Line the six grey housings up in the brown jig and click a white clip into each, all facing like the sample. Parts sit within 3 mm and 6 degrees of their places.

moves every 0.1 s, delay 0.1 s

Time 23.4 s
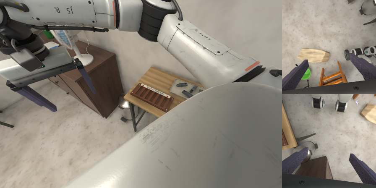C551 R438574302500600500417500444128e507518325 L362550216500600501583500556128e403494149 E465552

L500500501 B522499428
B522498424
B523498421
R501500501 B524498420
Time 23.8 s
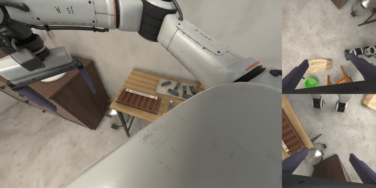C551 R438574302500600500417500444128e507518324 L362550216500600500583500556128e404494149 E465552

B524498419
B524498419
B524499420
B524499422
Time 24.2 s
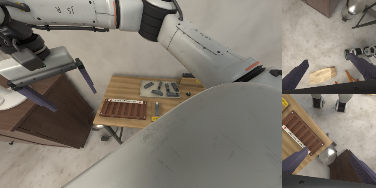C551 R438574303500600500417500444128e507518324 L362550216500600500583500556128e404494148 E465552

B523498424
B521498428
B520499433
R500499499 B519499438
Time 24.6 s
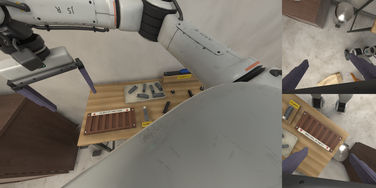C552 R438574302500600500417500444128e507518324 L362550216500600500583500556128e403494149 E465552

B517499444
B514499451
B512500458
R500500499 B510500466
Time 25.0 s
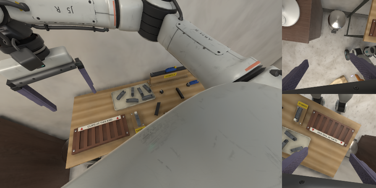C552 R438574302500600500417500444128e508518325 L362550216500600500583500556128e402494150 E465552

L500500499 B508500474
R500500499 L500500499 B506500482
B503500490
R499500499 L500500498
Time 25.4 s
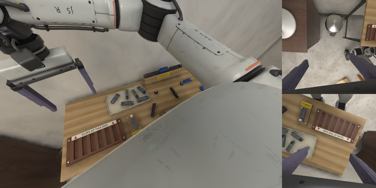C551 R438574302500600500417500444128e509518325 L362550216500600500583500556128e401494152 E465552

R499500499
hold
hold
hold
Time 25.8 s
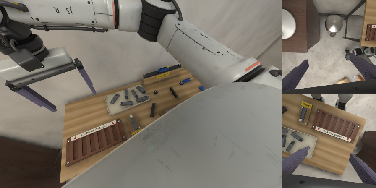C551 R438574302500600500417500444128e509518325 L362550215500600500583500556128e401494152 E465552

R505500506500502500460
R511501514500504500460
R522504527500508500460
R531510537500511500460
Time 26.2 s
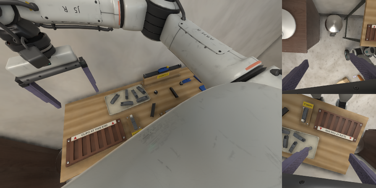C551 R441574306500600500415500448114e512518327 L362550215500600501583500556128e401494152 E465552

R537526545500514500460
R539542549500515500460
R540555550500515499461
R540563549500515499500
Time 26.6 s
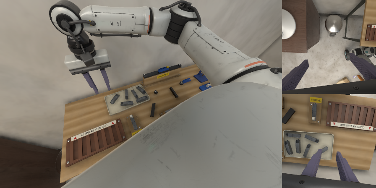C551 R458588326499600500406499467034e530525336 L362550215500600501583500556128e401494152 E465552

R539563545500514500500
R535558541500512500500
R525544530500509500500
R515529518501506500500
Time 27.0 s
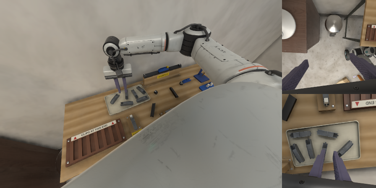C551 R474614345500600499401500486025e547538340 L362550215500600501583500556128e401494152 E465552

R506514509
hold
R500500500
hold
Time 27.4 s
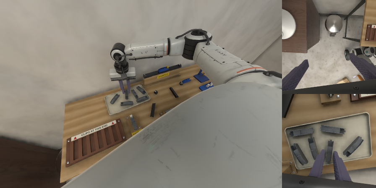C551 R477620348500600500401500490025e551542340 L362550215500600501583500556128e401494152 E465552

R500500500
R499505500
R499510500500501499500
R499510499
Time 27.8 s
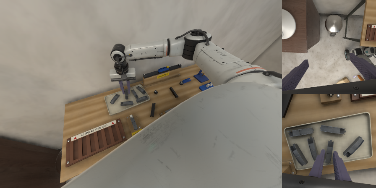C551 R476622348500600500401500490025e551542340 L362550215500600501583500556128e401494152 E465552

R499507499500500500475
R500504500
hold
R500500500
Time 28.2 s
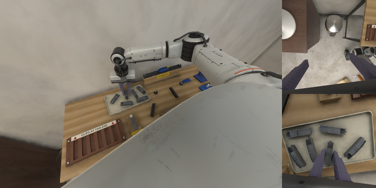C551 R476624348500600500400500490024e549543340 L362550215500600500583500556128e401494152 E465552

hold
hold
R500499500
R500493500
R500485499
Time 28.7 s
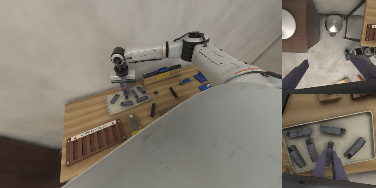C551 R476624348501600500400501490017e550543340 L362550215500600500583500556128e401494152 E465552

R498479497500503500500e501488501
R495477493499508500500e495486501
R489483482499519500500
R481491471500529500500
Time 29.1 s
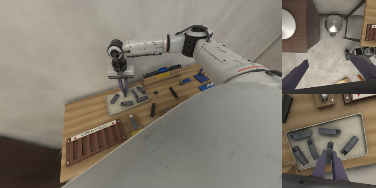C551 R475615346500600500400500500017e549539340 L362550215500600500583500556128e401494152 E465552

R476497462500538499500
R472499457500544500500
R471501455500546500500
R471501454500547500500
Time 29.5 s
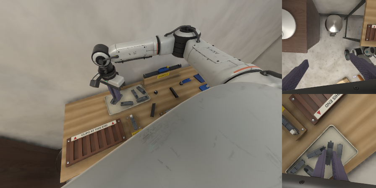C551 R464613329501600500417501555017e539539339 L362550215500600500583500556128e401494152 E465552

R471501454500547500500
R471500454500547501500
R472500454500548501500
R472500455500548501500
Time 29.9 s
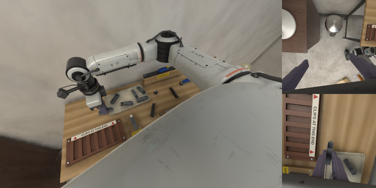C551 R451614309501600500473500596017e523541334 L362550215500600500583500556128e401494152 E465552

R471500455500547500500
R471500454500547500500
R471501454500547500500
R471502456500547501500
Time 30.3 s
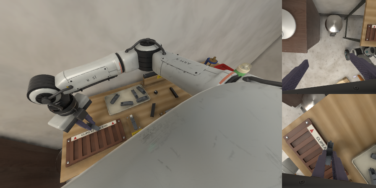C551 R438614289501600500542500591017e506543325 L362550215500600500583500556128e401494152 E465552

R473504458501544501500
R476505462501539500500
R483504472500529500500
R490503484500518501500
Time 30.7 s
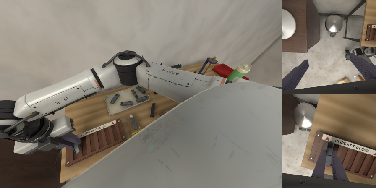C551 R427616271502600500587499549017e492545311 L362550215500600500583500556128e401494152 E465552

R495502493500508501500
hold
hold
hold
R501508500499501500500
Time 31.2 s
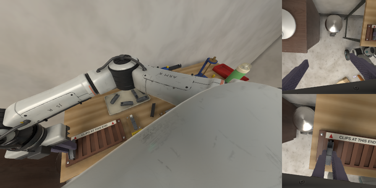C551 R425616268501600500592499539017e489545307 L362550215500600500583500556128e401494152 E465552

R502515500
R502515500
R500511500
R500507500
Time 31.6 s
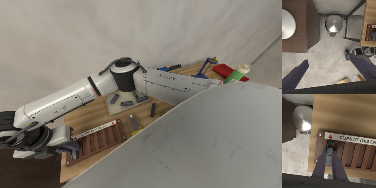C551 R425621268501600499592500538017e490548307 L362550215500600501583500556128e401494152 E465552

hold
hold
R500502500500500500510
R500502500500500500508
hold
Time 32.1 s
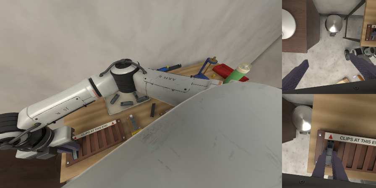C551 R425622268500600499592500538017e489549307 L362550215500600501583500556128e401494152 E465552

hold
R500497500
R500492500
R502488502
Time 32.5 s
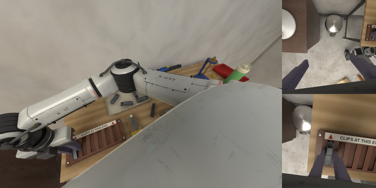C551 R425622268500600499592500538025e490549307 L362550215500600501583500556128e401494152 E465552

R504486505
R510488513500499500500
R518492524
R527497534500499500500
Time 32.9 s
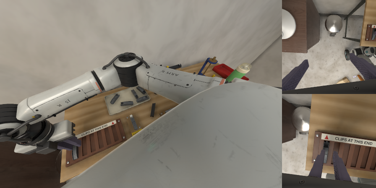C551 R429617272500600499592500539025e492546311 L362550215500600501583500556128e401494152 E465552

R533499541500499500500
R536500545500498500500
R536500546
R536501546500499499500
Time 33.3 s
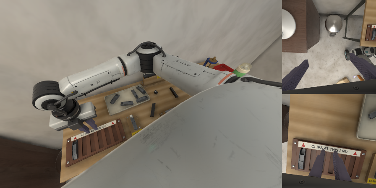C551 R443616290499600499591501541025e507545325 L362550215500600501583500556128e401494152 E465552

R536501546500498499500
R537500546
R537500545500499499500
R536500545500498499500
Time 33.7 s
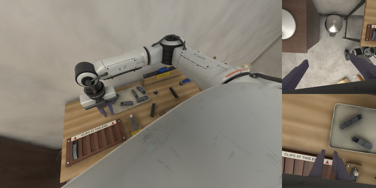C551 R459616310499600499590501543025e528544336 L362550215500600501583500556128e401494152 E465552

R536500546
R536501546501499500500
R536504546501498500500
R535506544e536497500
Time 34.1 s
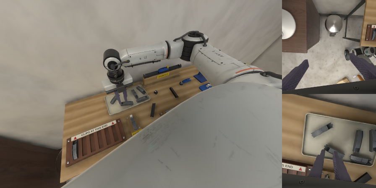C551 R475617330499600500589501545025e548543340 L362550215500600501583500556128e401494152 E465552

R532507541500499499500e530495499
R526507533e524499498
R518506522e516502498
R509504512e507500499
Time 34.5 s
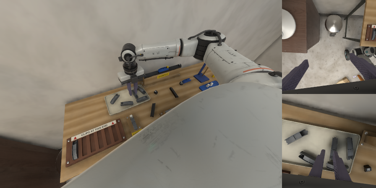C551 R488620346500600499589501546025e562542339 L362550215500600501583500556128e401495152 E465552

R503502505
hold
R500500500
R500500500500499500500
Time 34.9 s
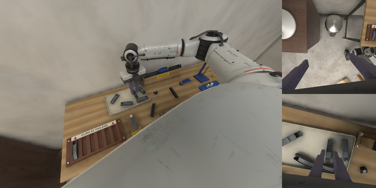C551 R490620348500600499589500546025e564542339 L362550215500600501583500556128e401494152 E465552

hold
hold
R499502500
R498504501501500500500
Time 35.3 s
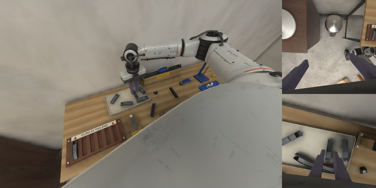C551 R490621349500600499588500547025e564542339 L362550215500600501583500556128e401494152 E465552

R498508501
R499511500500500500475
R500508499
hold
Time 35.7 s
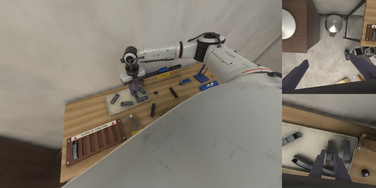C551 R489624349500600500588500547025e563544339 L362550215500600501583500556128e401494152 E465552

hold
hold
hold
R501499501
R500493501
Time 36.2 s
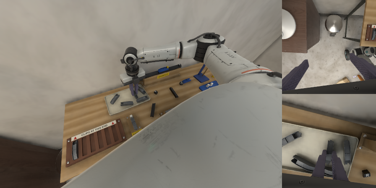C551 R489624349500600500588500547017e563544339 L362550215500600501583500556128e401494152 E465552

R499485499
R498479496500497500500
R495477492500491500500
R488483483500480500500
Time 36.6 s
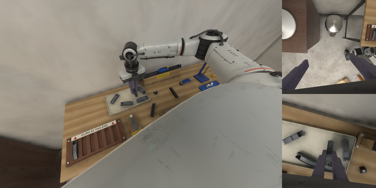C551 R489617348500600500586500550017e563542339 L362550215500600501583500556128e401494152 E465552

R480492472500469500500
R473497464500459500500
R470499458500453500500
R469500456500451500500
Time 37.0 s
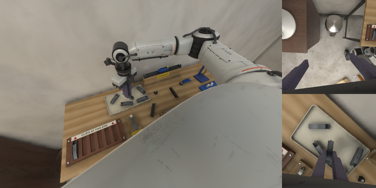C551 R479614335500600500550500586017e556540340 L362550215500600500583500556128e401494152 E465552

R468501456500450500500e459498497
R468501456500450500500
R469500455499450500500
R469500456499450500500
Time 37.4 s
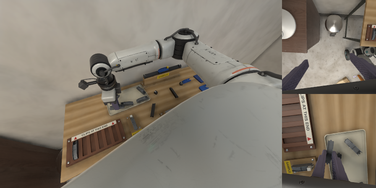C551 R465614315500600501477499597017e539541339 L362550215500600500583500556128e401495152 E465552

R469500456500450500500
R469500456500450500500
R468500456500450500500
R468501456499450501500
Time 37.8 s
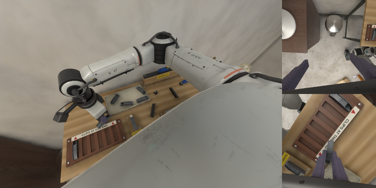C551 R451614296501600501416500554017e519541333 L362550215500600500583500556128e401495152 E465552

R469502457499451501500
R471504459500454501500
R474505463500458501500
R481504473500469500500
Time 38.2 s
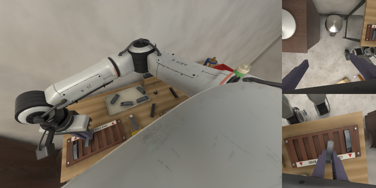C551 R438616278500600500401500485017e501541321 L362550215500600500583500556128e401495152 E465552

R488503484500481500500
R495501493500491501500
R499500498
hold
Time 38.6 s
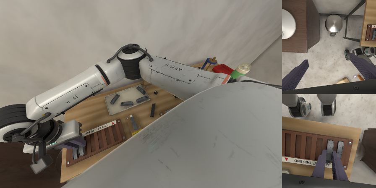C551 R433617271500600501408500461017e494542315 L362550215500600500583500556128e401495152 E465552

hold
R500509501499500499500
R500516502
R500516501
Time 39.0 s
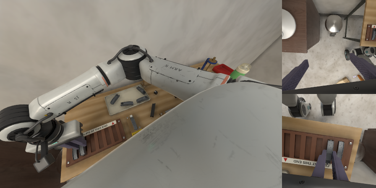C551 R433619272501600500408500461017e495543315 L362550215500600501583500556128e401495152 E465552

R500511500
R500506500
hold
hold
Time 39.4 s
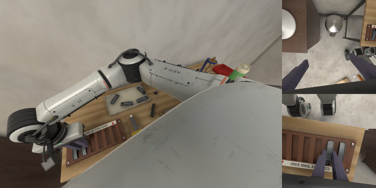C551 R433623272500600500408500461017e495545314 L362550215500600501583500556128e401495152 E465552

R500502501500500499510
R500502501500500499508
hold
hold
R500501500
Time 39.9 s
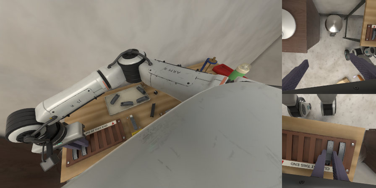C551 R433623272501600500408501461027e494545314 L362550215500600501583500556128e401495152 E465552

hold
R500497500
R500493500
R502489502
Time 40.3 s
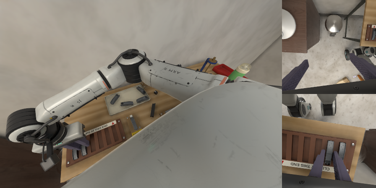C551 R433623272501600500408501461025e494545314 L362550215500600501583500556128e401495152 E465552

R504486505
R510487513500499500500
R519492525500497500500
R528497537500496500500
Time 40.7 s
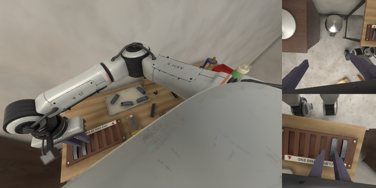C551 R437617276501600500408501460025e497542317 L362550215500600501583500556128e401495152 E465552

R534500544500495500500
R537500548500495500500
R538500549500495500500
R538500548500495499500
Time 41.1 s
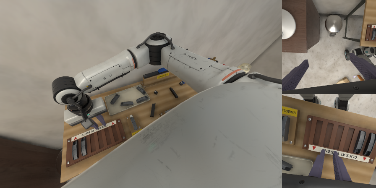C551 R452617296500600500412500453025e515540331 L362550215500600501583500556128e401495152 E465552

R538500548500495499500
R538500548500495499500
R538501549500495499500
R537501549500495499500
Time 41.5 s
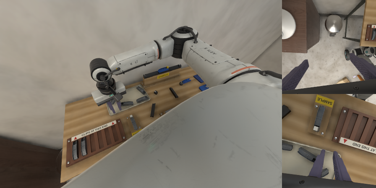C551 R469617317500600499416499446025e537539339 L362550215500600501583500556128e401495152 E465552

R537500548500495499500
R538501548501495499500
R538503549501495500500
R536505547500495500500
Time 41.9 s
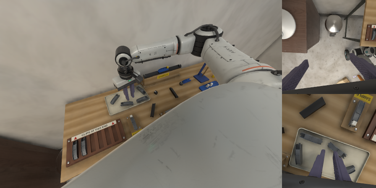C551 R486617338500600499420500440025e558538340 L362550215500600501583500556128e401495152 E465552

R533507543500495499500
R527507534501496499500
R519506523
R510504513500499500500
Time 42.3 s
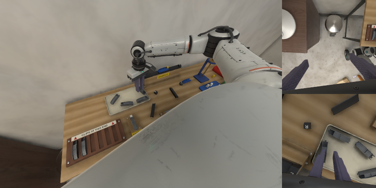C551 R499620355501600499424500435025e570539338 L362550215500600501583500556128e401495152 E465552

R503502505
hold
hold
hold
hold
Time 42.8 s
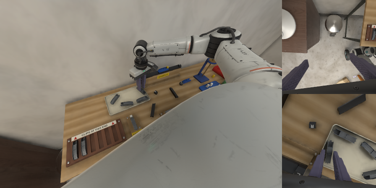C551 R501621357500600499424500435025e572539338 L362550215500600501583500556128e401495152 E465552

R499505500501500500500
R499510501
R499510500501500500500
R500507500501500500475
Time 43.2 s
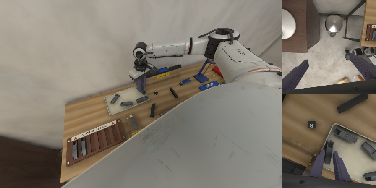C551 R500624357501600500424500435025e571540338 L362550215500600500583500556128e401495152 E465552

R500504500
hold
hold
hold
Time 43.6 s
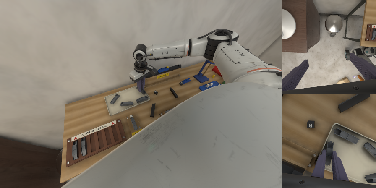C551 R500625357500600501424501435017e571541338 L362550215500600501583500556128e401495152 E465552

hold
R500498500
R500491500
R500484500
R499477499500502500500e503489500
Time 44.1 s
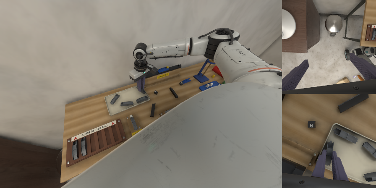C551 R500622357500600501424501435017e571540338 L362550215500600500583500556128e401495152 E465552

R497475496500505500500e499488501
R492481488499514500500e497492501
R485490478499526500500e490495503
R478497469500537500500
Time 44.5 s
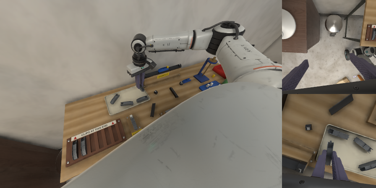C551 R498613353500600500415500448017e571536338 L362550215500600500583500556128e401495152 E465552

R474500463500544500500
R472500460500548500500
R471501459500550501500
R471501459500550501500
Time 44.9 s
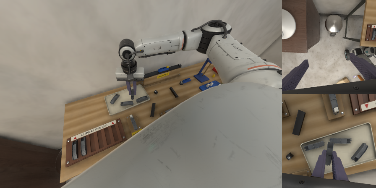C551 R486612337501600501401501512017e562535340 L362549215500600500583500556128e401494152 E465552

R471500459499550501500
R471500459499551501500e465502499
R471500458500552501500e462500497
R470500457500553501500
